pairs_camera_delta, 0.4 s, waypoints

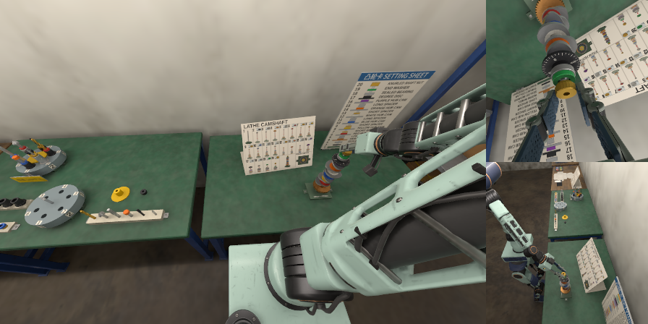R 413 -49 628, 10 0 99, -99 -13 10, 32. Base. Camera 805, 0 -63 -78

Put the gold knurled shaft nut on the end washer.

position x=-4 y=-1 z=+1 rotation rx=-0.3 ry=+5.5 rz=+7.7 grip=+18 | base forward=+0 left=+0 turn_left=+0.0
